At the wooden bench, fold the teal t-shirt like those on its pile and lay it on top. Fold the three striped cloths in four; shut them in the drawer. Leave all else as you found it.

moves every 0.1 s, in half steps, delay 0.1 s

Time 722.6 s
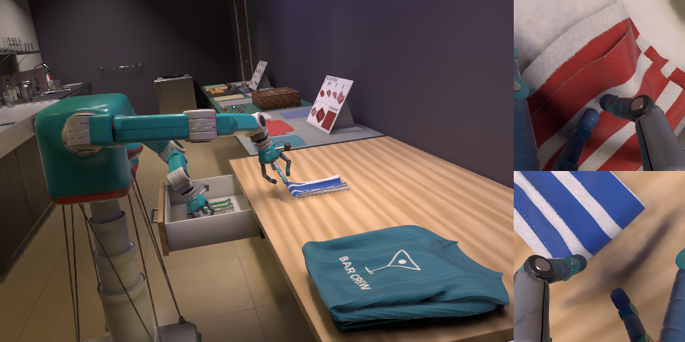C516 R508625640536593506408536483037t500475623i596500609m500525623r409500613e453562574 L436675666540591508590459516006t500510623i593500612m500490623r409500613e396616732

hold
L498498499
hold
L502498501
L506498501
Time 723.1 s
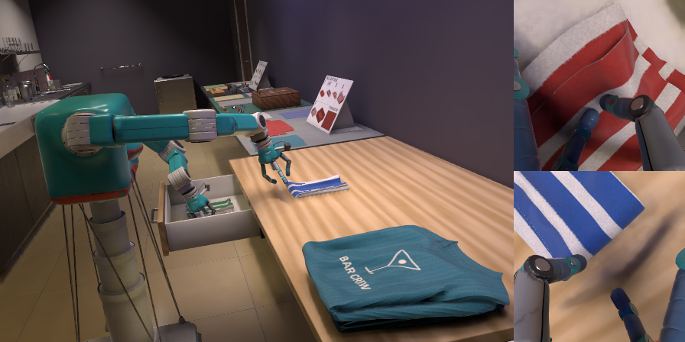C516 R508625640536593506408536483037t500475623i596500609m500525623r409500613e453562574 L436675666540591508590459516006t500510623i593500612m500490623r409500613e397615732

L511496501
L512496502
L514496503
L516498504
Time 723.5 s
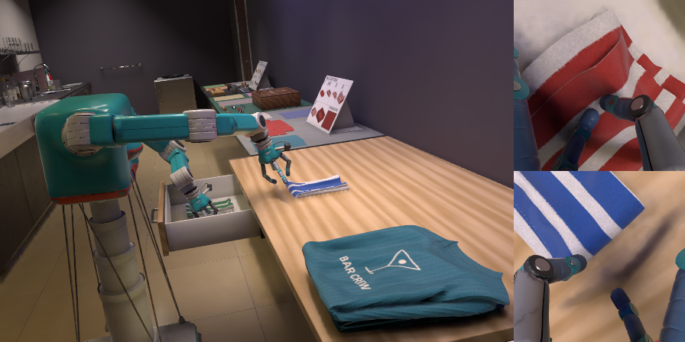C516 R508625640536593506408536483037t500475623i596500609m500525623r409500613e453562574 L439675667540591508590459516006t500510623i593500612m500490623r409500613e397615732

L517498502
L517496502
L517496502
L516498504
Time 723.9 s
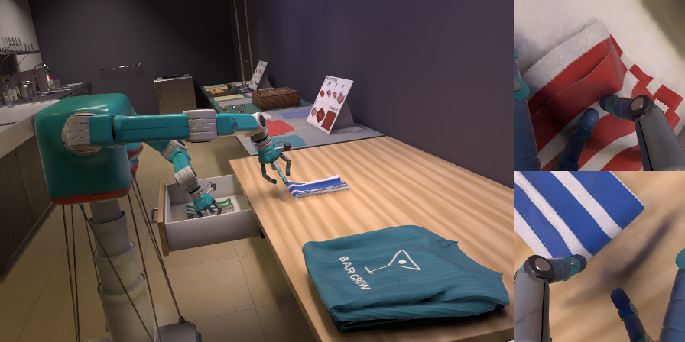C516 R508625640536593506408536483037t500475623i596500609m500525623r409500613e453562574 L443675668540591508590459516006t500510623i593500612m500490623r409500613e399614732

L514498503
L515496501
L515496501e499500497
L512498502
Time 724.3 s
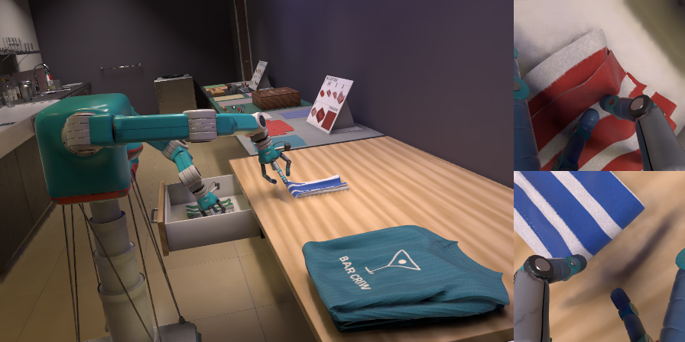C516 R508625640536593506408536483037t500475623i596500609m500525623r409500613e453562574 L446675668540591508590459516006t500510623i593500612m500490623r409500613e400613731

L508498502
L506496501
hold
hold
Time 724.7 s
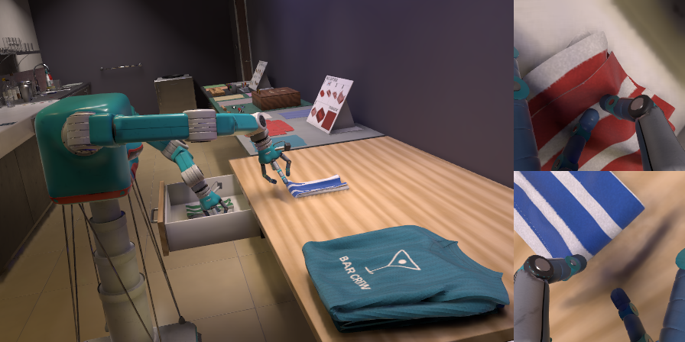C516 R508626640536593506408536483037t500475623i596500609m500525623r409500613e453562574 L448675669540591508590459516006t500510623i593500612m500490623r409500613e400613731

hold
L503498499
L505498498
L509498496
L514498496
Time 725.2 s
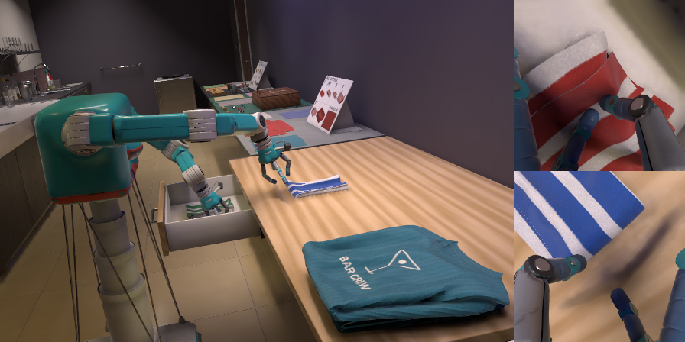C516 R508625640536593506408536483037t500475623i596500609m500525623r409500613e453562574 L449675668540591508590459516006t500510623i593500612m500490623r409500613e401612731

L515498497
L515498497
L514498499498500499500
L514496499499500497500
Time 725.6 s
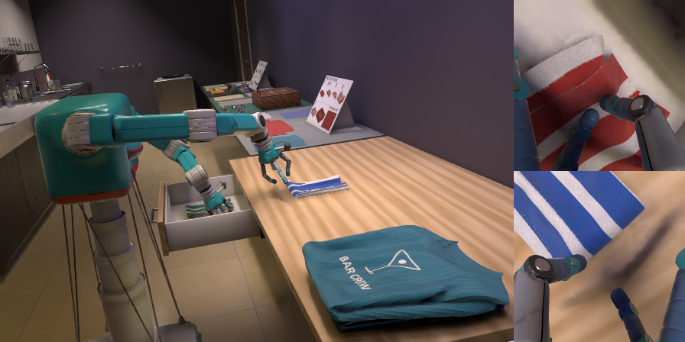C516 R508625640536593506408536483037t500475623i596500609m500525623r409500613e453562574 L453675668540591508590459516006t500510623i593500612m500490623r409500613e402612729

L514494499501500494500
L513494498502500492500
L509494500
L506496501499500497500
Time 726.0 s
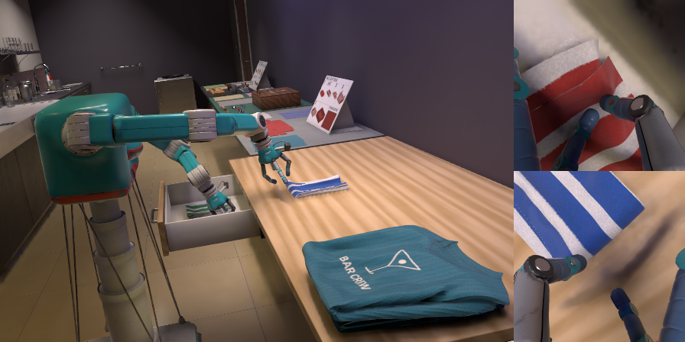C516 R508625640536593506408536483037t500475623i596500609m500525623r409500613e453562574 L456675667544589508588455516006t500510623i593500612m500490623r409500613e403611728

L502496501
L499496502501500498500
hold
L498498499
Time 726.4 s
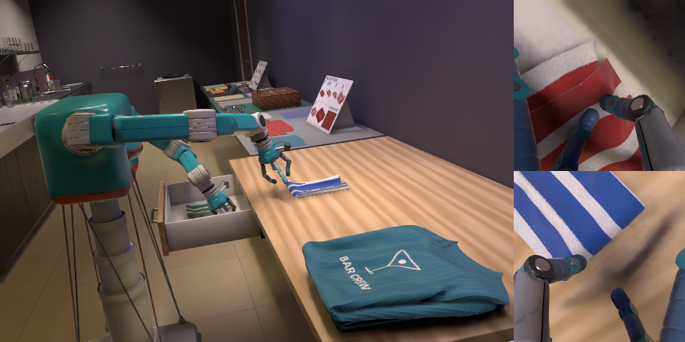C516 R508625640536593506408536483037t500475623i596500609m500525623r409500613e453562574 L457674668545589508588454516006t500510623i593500612m500490623r409500613e403611728

Lt500501500m500499500
L497488501
L495476502t500502500m500498500
L493462505501500498500
L490452506t500502500m500498500
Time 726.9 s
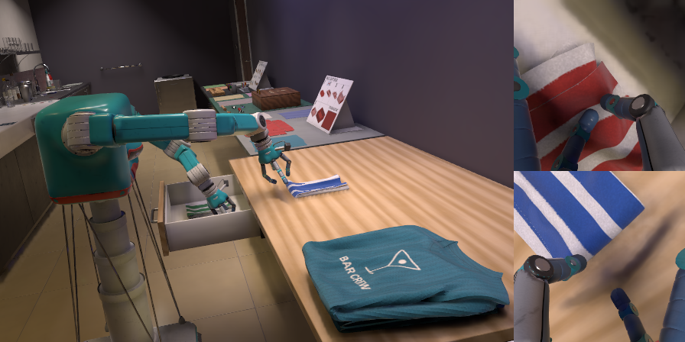C516 R508625640536593506408536483037t500475623i596500609m500525623r409500613e453562574 L456672668545589508588454516008t500511623i593500612m500490623r409500613e403611729

L487446511499500497500t500502500m500497500
L487444516t500502500
L484444521501500498500t500502500m500497500
L482446525t500502500
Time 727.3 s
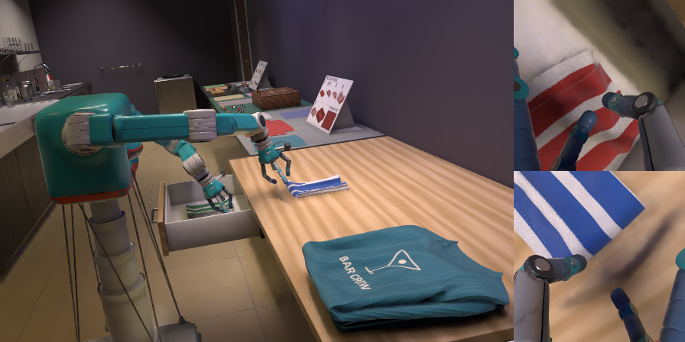C516 R508625640536593506408536483037t500475623i596500609m500525623r409500613e453562574 L454663670546588508587453516012t500513623i593500612m500487623r409500613e404607734

L482450529501500498500t500502500m500498500
L480452533t500502500m500498500
L481454535501500498500t500502500
L483456536t500502500m500497500
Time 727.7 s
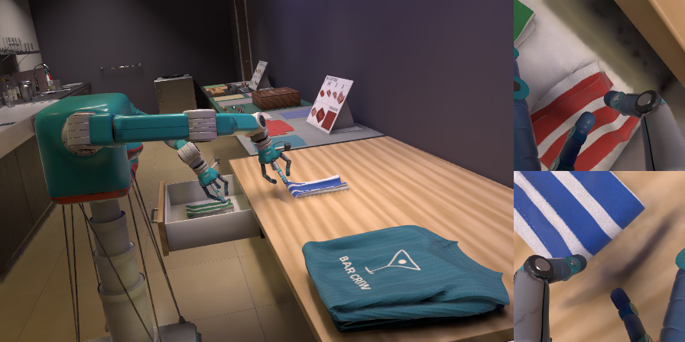C516 R508625640536593506408536483037t500475623i596500609m500525623r409500613e453562574 L450651677548588508586452516018t500516623i593500612m500485623r409500613e403602741

L481458540t500502500e483482536
L481458540501500498500t500502500
L482460543t500502500m500498500
L487460543t500502500m500498500
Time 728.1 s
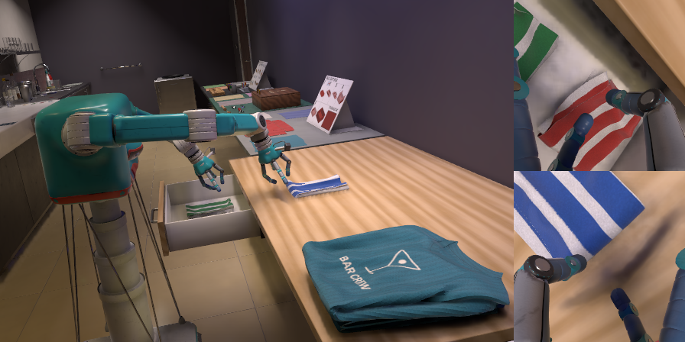C516 R508626640536593506408536483037t500475623i596500609m500525623r409500613e453562574 L447643684548587508586451515022t500518623i593500612m500482623r409500613e399598750

L488460544501500498500
L490460545t500502500m500498500
L492462545501500498500
L494462546t500502500m500498500
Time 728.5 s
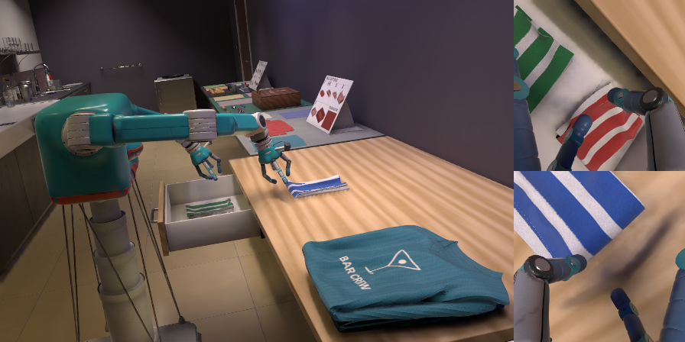C516 R508625640536593506408536483037t500475623i596500609m500525623r409500613e453562574 L444634695550586509585450515026t500520623i593500612m500480623r409500613e395591759

L495464547
L497466548499500497500
L498468551
L498468551501500498500t500501500m500498500
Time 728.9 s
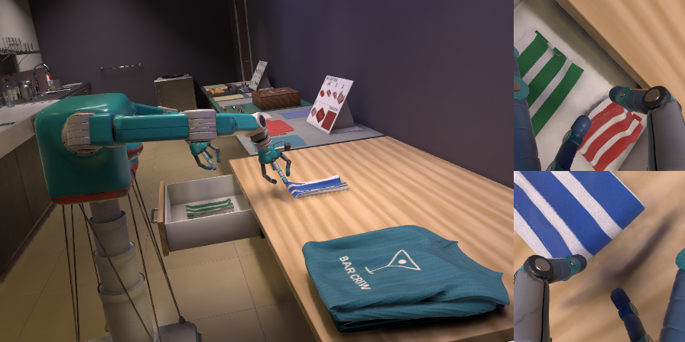C516 R509625640536593506408536483037t500475623i596500609m500525623r409500613e453562574 L444626705551586509584449515030t500522623i593500612m500479623r409500613e388582767

L501470550
L502470551501500498500t500502500
L503472549t500501500
L503476545
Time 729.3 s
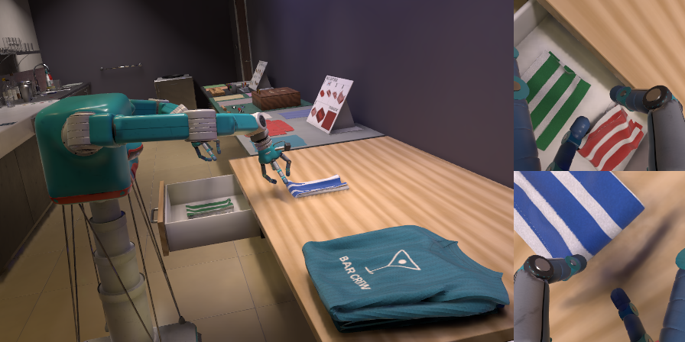C516 R508625640536593506408536483037t500475623i596500609m500525623r409500613e453562574 L444620717551585509584448515033t500523623i593500612m500477623r409500613e379573774

L504482536
L502488526499500497500
L500494513
L499496506
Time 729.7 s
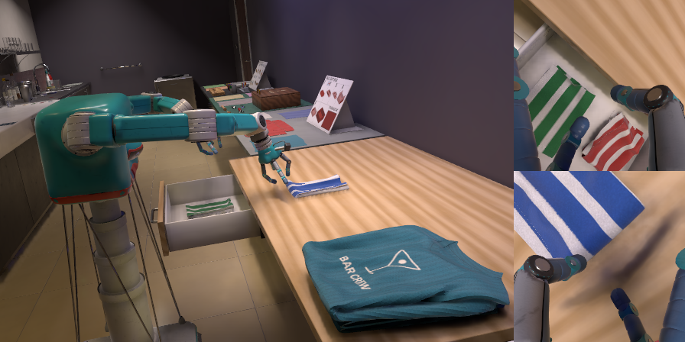C516 R508625640536593506408536483037t500475623i596500609m500525623r409500613e453562574 L445616725552585509583447515034t500523623i593500612m500477623r409500613e372566777

L500496500
hold
hold
R489496503
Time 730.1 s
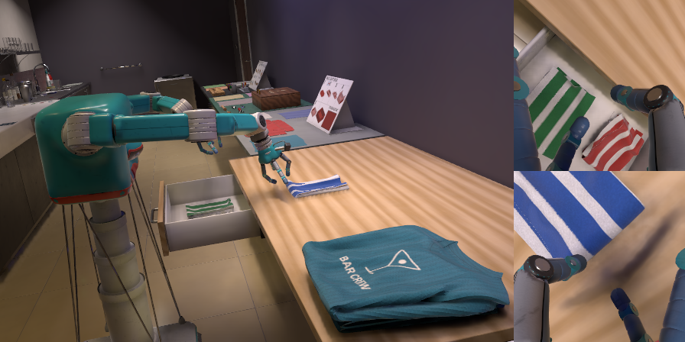C516 R508625640536593506408536483037t500475623i596500609m500525623r409500613e453562574 L445616725552585509583447515034t500523623i593500612m500477623r409500613e372566777

R477494508
R463494514502502501500
R451494520501502503500
R446494521
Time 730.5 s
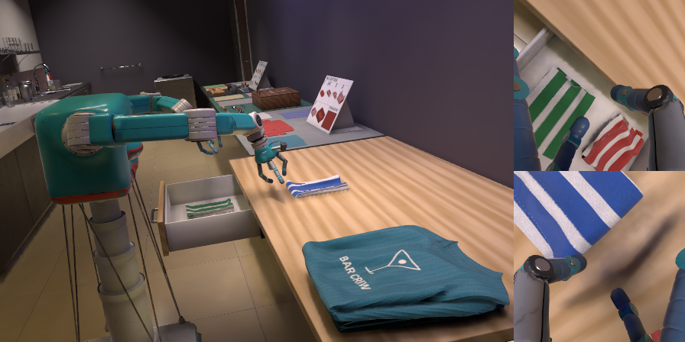C516 R505625641536593506408536483037t500475623i596500609m500525623r409500613e453561574 L445616725552585509583447515034t500523623i593500612m500477623r409500613e372566777

R442494524499502502500
R440494525
R438496524499502502500
R440496523501502503500e499490511
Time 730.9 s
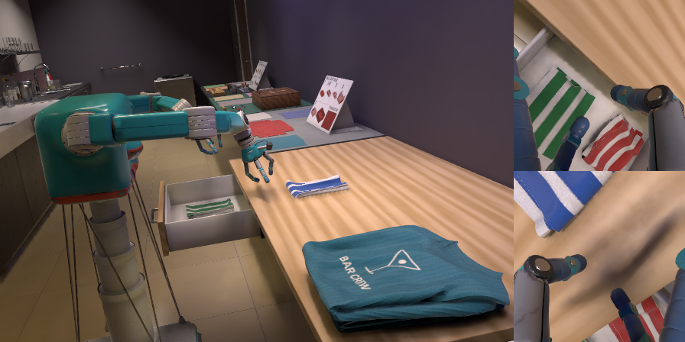C516 R492625646534594506408535485037t500475623i596500609m500525623r409500613e453560574 L445616725553585509583447515034t500523623i593500612m500477623r409500613e372566777

R440496523500502504500
R440496525
R438496524499502502500
R440498523
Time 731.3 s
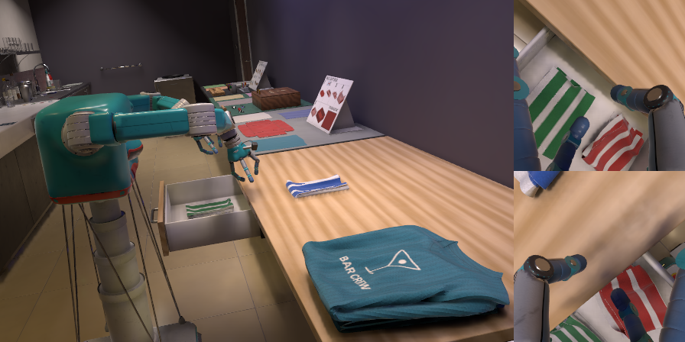C516 R481625650533594505407533486037t500475623i596500609m500525623r409500613e453558578 L445616725553585509583447515034t500523623i593500612m500477623r409500613e372566777

R440502523499502502500
R440504523499504502500
R440506525
R441510526502502501500
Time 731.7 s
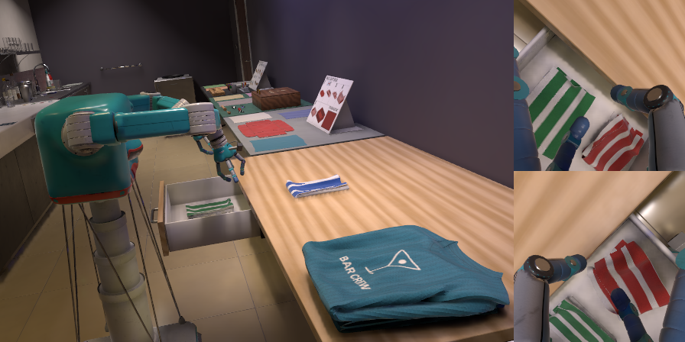C516 R466625656532595504406532488037t500475623i596500609m500525623r409500613e452559583 L445616725552585509583447515034t500523623i593500612m500477623r409500613e372566777

R442514524502502501500
R443516522499502502500
R443518522499504502500
R444520520
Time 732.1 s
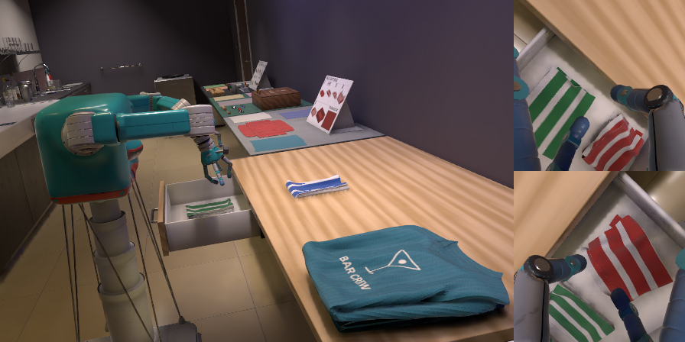C516 R454629661532595504406532489037t500475623i596500609m500525623r409500613e450561589 L445616725552585509583447515034t500523623i593500612m500477623r409500613e372566777

R445524518500502500500
R446526517500504500500
R444528516499504502500
R447532510499504502500
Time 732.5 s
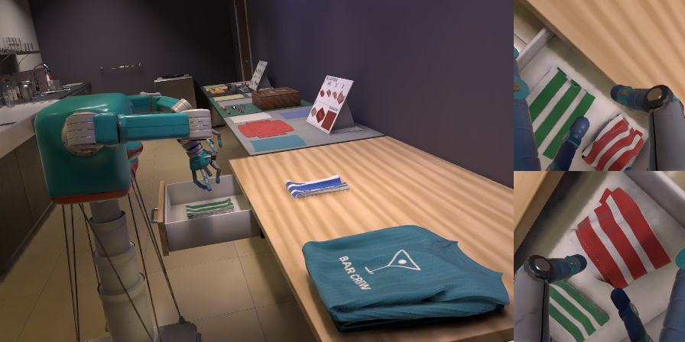C516 R442634665532595503406532492037t500475623i596500609m500525623r409500613e447566596 L445616725553585509583447515034t500523623i593500612m500477623r409500613e372566777

R452538506
R457544504500504500500
R461548505
R464550504500504500500
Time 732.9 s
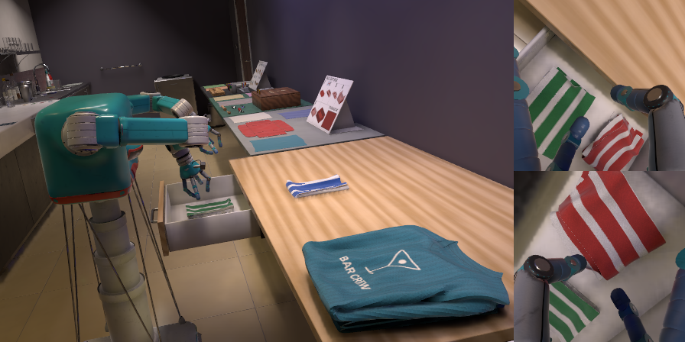C516 R431643667531595502405531494037t500475623i596500609m500525623r409500613e443572602 L445616725553585509583447515034t500523623i593500612m500477623r409500613e372566777

R470554502500504500500e481528519
R479556500e482530513
R491558500500502500500
R496556500
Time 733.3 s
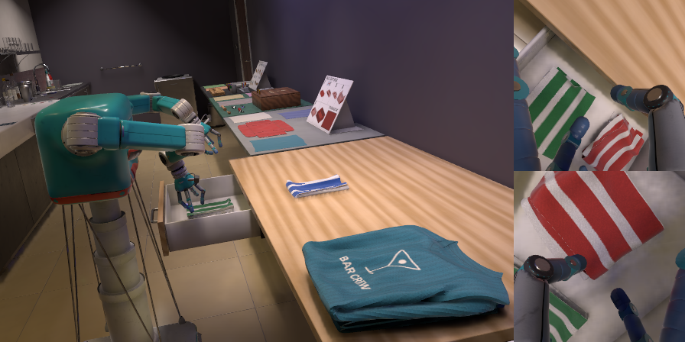C516 R425655668531595501405531497037t500475623i596500609m500525623r409500613e438579606 L445616726553585509583447515034t500523623i593500612m500477623r409500613e372566777

R497552501
R500540500
R500528500
R499514497
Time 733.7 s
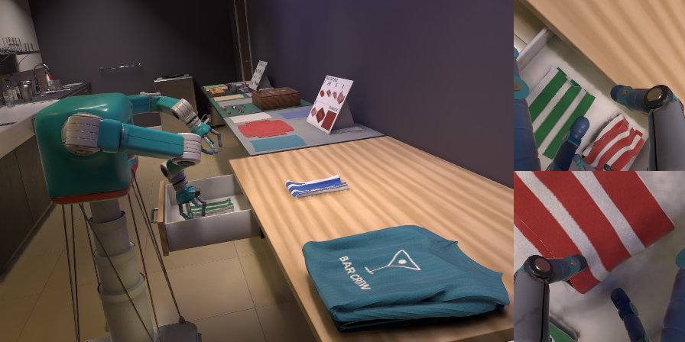C516 R425667668531595501405531497037t500475623i596500609m500525623r409500613e435586607 L445616725553585509583447515034t500523623i593500612m500477623r409500613e372566777

hold
R500498500
hold
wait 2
R500502500
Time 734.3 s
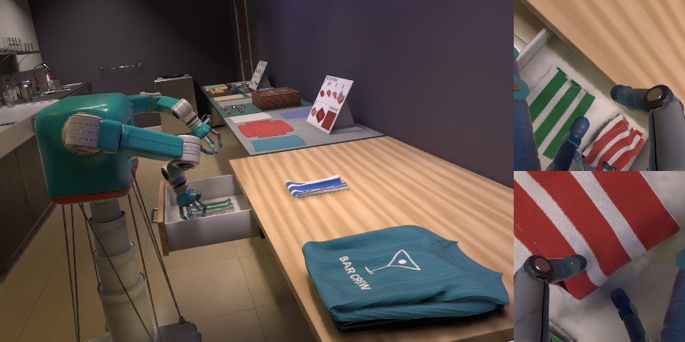C516 R425669668531595501405531497037t500475623i596500609m500525623r409500613e434587606 L445616725553585509583447515034t500523623i593500612m500477623r409500613e372566777

R500508500
R500512500
R500512500
R500512500e496516495
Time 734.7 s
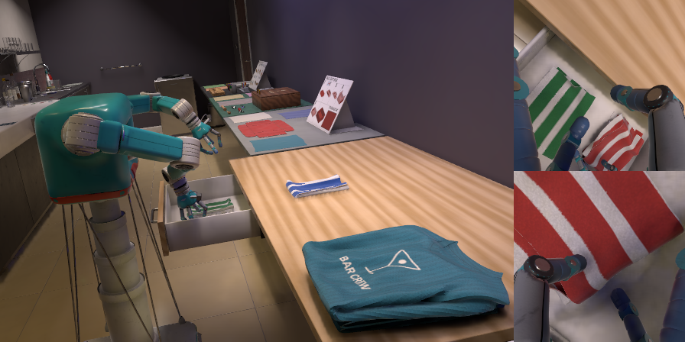C516 R426671668531595501405531497037t500475623i596500609m500525623r409500613e434589607 L445616725553585509583447515034t500523623i593500612m500477623r409500613e372566777

R502512501501500503500e495518493
R503512499
R501508498
R500504500
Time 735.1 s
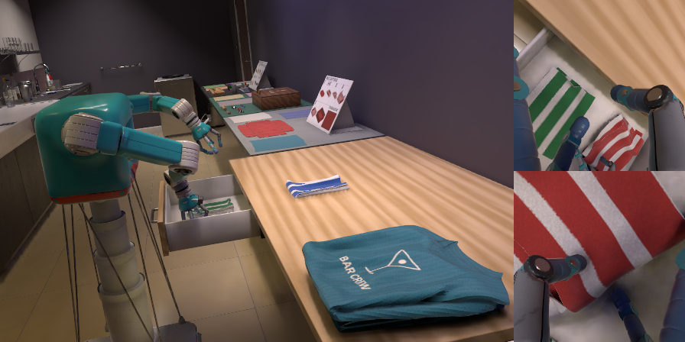C516 R426675668530595501405530498037t500475623i596500609m500525623r409500613e433592606 L445616725553585509583447515034t500523623i593500612m500477623r409500613e372566777

R499502502
hold
hold
Rt500502500m500499501r495500496
Rt500504499m500495499
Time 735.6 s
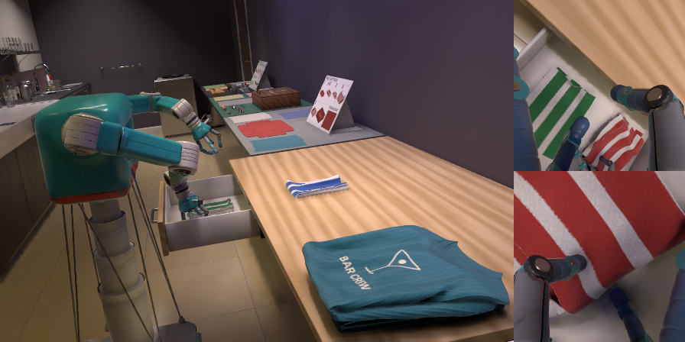C516 R426675668530595501405530497036t500475623i596500609m500524623r409500613e432592606 L445616725553585509583447515034t500523623i593500612m500477623r409500613e372566777

Rt500513495i498500502m500483493r498500498
R498500499t500518491i495500504m500475487r502500502e496512498
R496498498499500497500t500522487i493500506m500470480r505500504e496512495
R496498498500500496500t500494505i502500498m500508506r497500497
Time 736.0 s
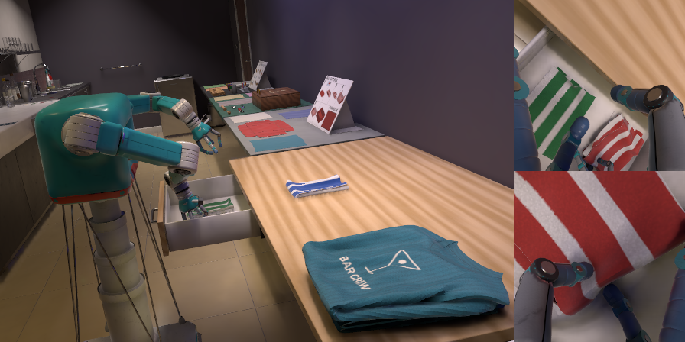C516 R426675668530595501405530497010t500487619i594500610m500510617r406500611e432593605 L445616725552585509583447515034t500523623i593500612m500477623r409500613e372566777

R497496501500500496500t500495504i503500497m500506505r497500497
R497498501500500496500t500506498i502500499m500491496r501500500e495512497
R497498501500500496500t500522485i498500502m500472478r505500504e494518494
R498498499500500496500t500518490i496500503m500476484e492518494
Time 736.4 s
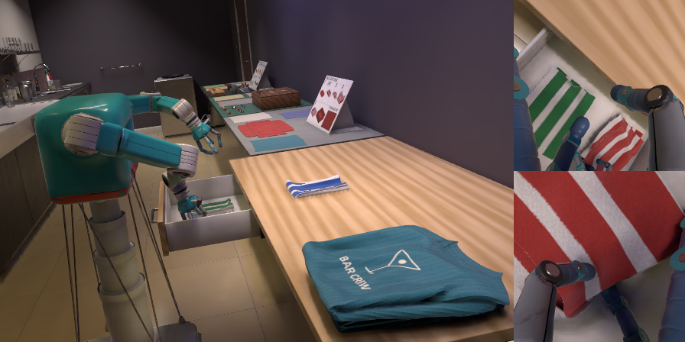C516 R426675668533594501406533497007t500488620i593500612m500508619r406500610e431595605 L445616725553585509583447515034t500523623i593500612m500477623r409500613e372566777

R500498500500500496500t500510496i495500504m500486493r505500504e491520491
R498498499t500506498i495500504m500491496r506500504e490526488
Rt500503500i494500504m500495499r506500504e490528485
R500498500501500498500t500502500i496500503m500497500r506500504
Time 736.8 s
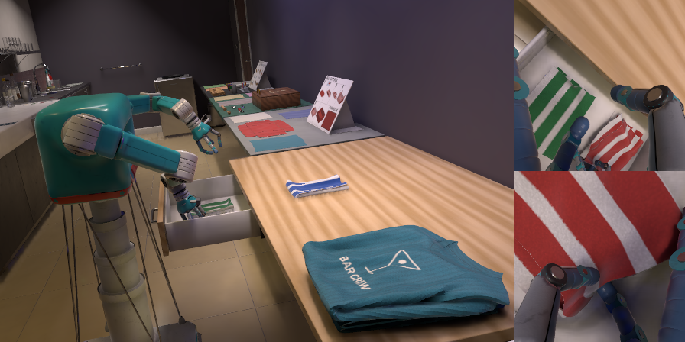C516 R425676668535594501406535497001t500491620i589500615m500506619r413500615e429599603 L445616725552585509583447515034t500523623i593500612m500477623r409500613e372566777

R498498499501500494500i499500501m500497499r506500503
R497498501500500491500t500506497i499500500m500492496r505500503e492510503
R497498501500500491500t500507497i500500499m500491495r504500502
R496498498499500493500t500512493m500484489r503500501
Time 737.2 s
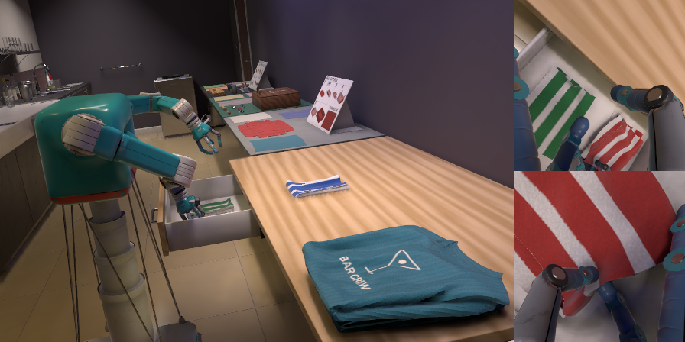C516 R426675668538593501407538498002t500490621i586500617m500506620r419500619e428602602 L445616725553585509583447515034t500523623i593500612m500477623r409500613e372566777

R498498499t500514491m500481486r503500501
Ri503500498
Rm500481487r502500501
Ri503500498
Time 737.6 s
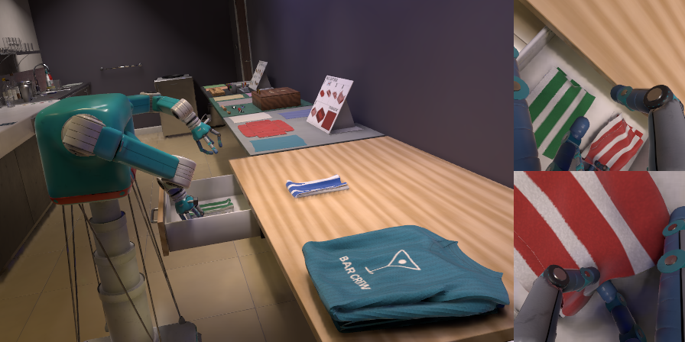C516 R425675668541591501409541498001t500491621i582500619m500505620r424500621e427602603 L445616725553585509583447515034t500523623i593500612m500477623r409500613e372566777

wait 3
R500500500
hold
hold
R499498497501500503500
R499496497502498505500t500518487m500475480
R498494499501496507500t500523482m500469471
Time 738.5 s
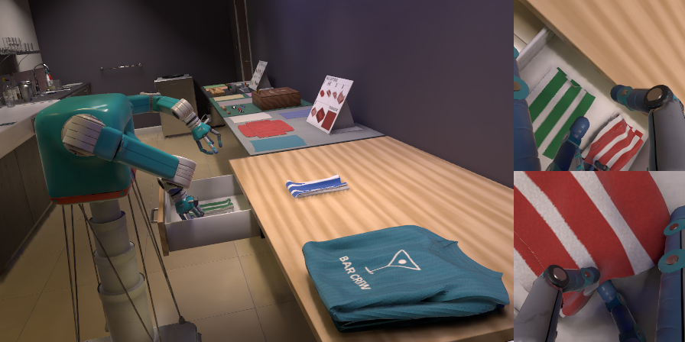C516 R425675668540592501408540497001t500491621i582500619m500505620r425500622e427602603 L445616725553585509583447515034t500523623i593500612m500477623r409500613e372566777

R496492500500494509500t500524481m500469470
R496492500499494511500
R495492497499494511500
R495492497501494512500
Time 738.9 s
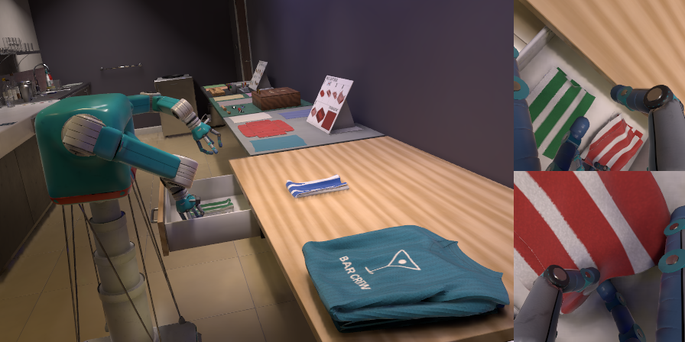C516 R425674668533594502406533493000t500491621i582500619m500505620r425500622e429602601 L445616725553585509583447515034t500523623i593500612m500477623r409500613e372566777

R492494498501494512500
R490496497499494511500
R490496497499494511500
R490496497500496509500
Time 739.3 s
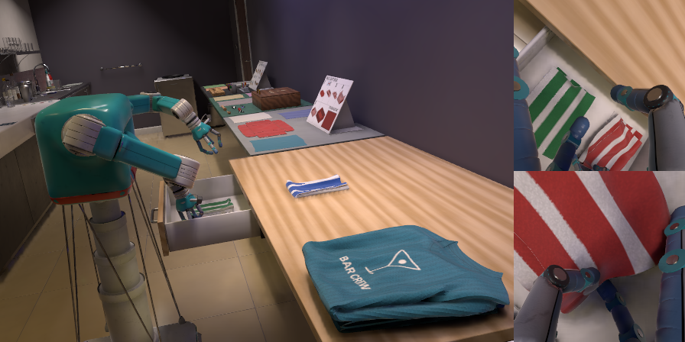C516 R423674667525597503404525489000t500492621i582500619m500505620r425500622e431601599 L445616725553585509583447515034t500523623i593500612m500477623r409500613e372566777

R490498497499496506500
R492498498
R494496499499498502500
hold
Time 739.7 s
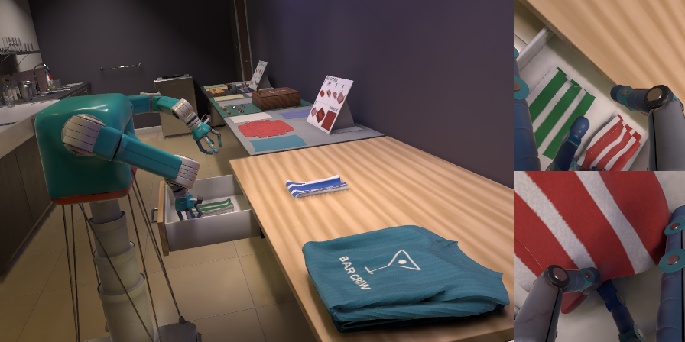C516 R421674667521598503403522486000t500492621i583500619m500505620r425500622e431601598 L445616725553585509583447515034t500523623i593500612m500477623r409500613e372566777

hold
R500498500
hold
Ri503500498
Rt500516488i504500497m500477481r495500498
Rt500501497i509500493m500497496r488500494
Rt500489502m500513503r483500489
Rt500487503i513500489m500517503r486500490
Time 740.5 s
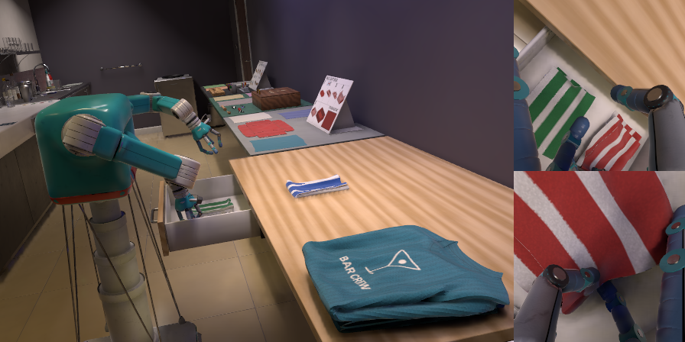C516 R421674667521598503403521486001t500491621i584500618m500505620r420500620e431601598 L445616725553585509583447515034t500523623i593500612m500477623r409500613e372566777

Rt500487503m500517504r490500493
Rt500495501m500508501r494500495
hold
Rt500501500i503500497
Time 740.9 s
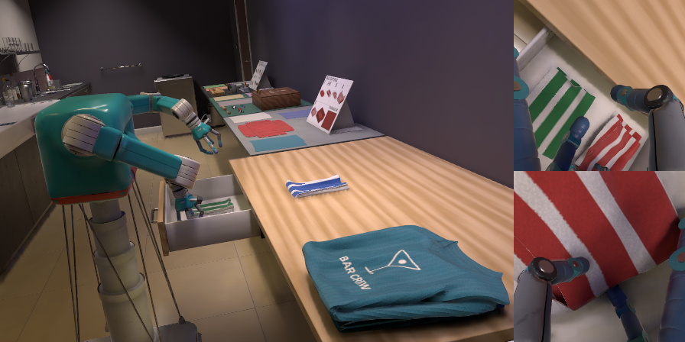C516 R421674667521598503403521486029t500478623i592500612m500520623r406500610e431601598 L445616725553585509583447515034t500523623i593500612m500477623r409500613e372566777

Rt500501500i503500497
Rt500501500
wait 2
R496488500500498504500
R492476498i502500498
R495464497501498503500
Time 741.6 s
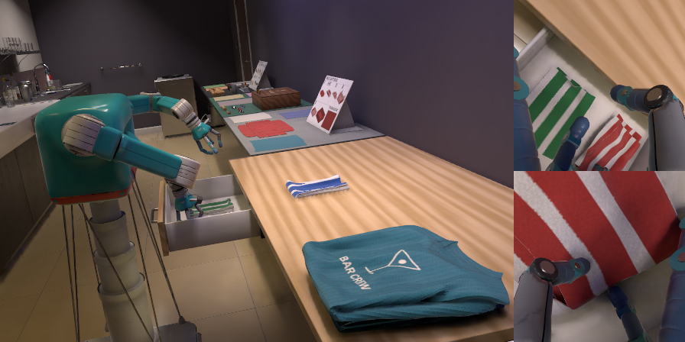C516 R420673667519598503403520485028t500479623i593500612m500521623r404500608e431601598 L445616725553585509583447515034t500523623i593500612m500477623r409500613e372566777

R498458499501498503500t500499500i504500496
R505452498500498500500
R505450498499498497500m500501500
R508448497499498497500
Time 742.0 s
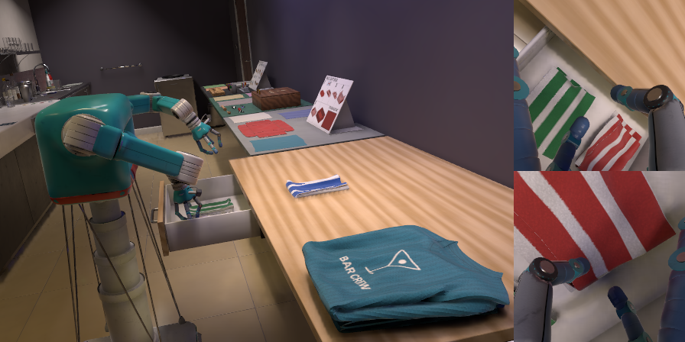C516 R420665666518598504403518484029t500479623i592500612m500521623r404500608e435598597 L445616725553585509583447515034t500523623i593500612m500477623r409500613e372566777

R511450497499498497500t500499500e513482493
R514450496
R514452494500500496500m500501500
R519452494i502500498
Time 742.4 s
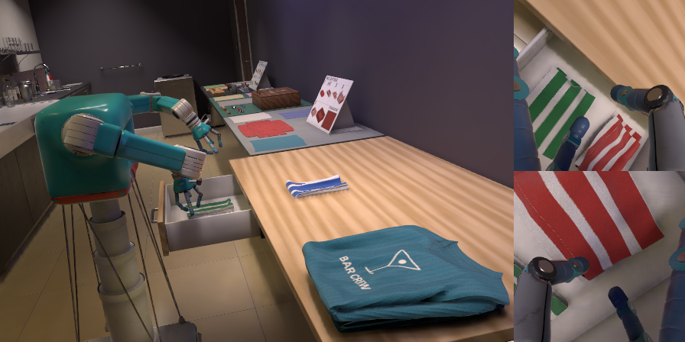C516 R422654666520598504404520483031t500478623i592500612m500522623r404500608e438593596 L445616725553585509583447515034t500523623i593500612m500477623r409500613e372566777

R522454493502500496500
R525456491i504500496
R527458492500500496500t500499500m500501500
R530460491
